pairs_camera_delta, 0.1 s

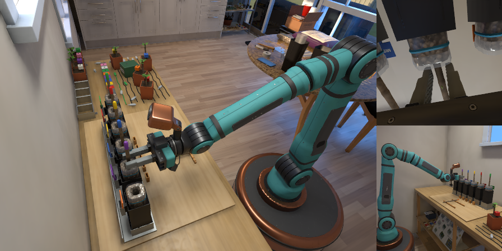R -169 98 607, -89 26 -38, 45 66 -60, 22. Camera 1490, 8 -74 -67

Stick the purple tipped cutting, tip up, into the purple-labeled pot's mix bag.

position x=+0 y=-1 z=+1 rotation rx=+0.0 ry=+0.0 rz=-0.1 grip=+4
